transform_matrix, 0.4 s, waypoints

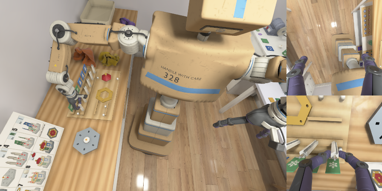R 197 -584 111, 0 0 -100, 98 17 0, 13, tips 0 -14 146, 0 15 146. L 294 183 533, 0 0 -100, 0 -100 0, 126, tips 0 75 146, 0 -74 147. Base. Camera 506 -143 972, -50 -4 -86, -23 97 8
right matrix: -0.173 0.985 -0.002 0.197 0.985 0.173 -0.001 -0.584 -0.001 -0.002 -1.000 0.111; gripper: 0.013; thumb: 0.000 -0.014 0.146; index: 0.000 0.015 0.146
left matrix: 1.000 0.001 -0.002 0.294 0.001 -1.000 0.001 0.183 -0.002 -0.001 -1.000 0.533; gripper: 0.126; thumb: 0.000 0.075 0.146; index: 0.000 -0.074 0.147
base: 0.000 0.000 0.000

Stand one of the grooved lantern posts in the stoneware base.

right matrix: -0.473 0.881 -0.001 0.227 0.881 0.473 0.000 -0.582 0.000 -0.001 -1.000 0.136; gripper: 0.000; thumb: 0.000 -0.001 0.140; index: 0.000 -0.005 0.137
